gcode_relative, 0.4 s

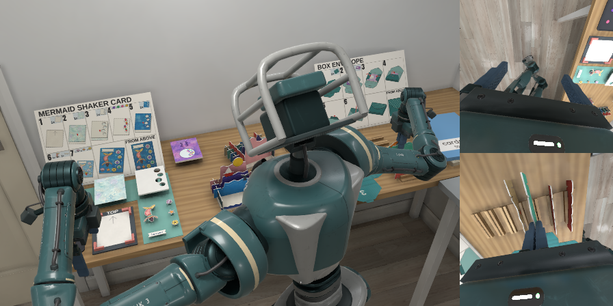R 75 -730 85, 0 -1 -100, -86 51 -1, 2. L 310 379 300, 1 0 -100, 75 -66 1, 110. Base. Camera -359 585 1005, 57 -56 -60, -72 -69 -4

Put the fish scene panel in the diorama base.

T1 G91 G1 X0.1 Y0.1 Z32.2 A0.0 B0.0 C0.0 S0.2
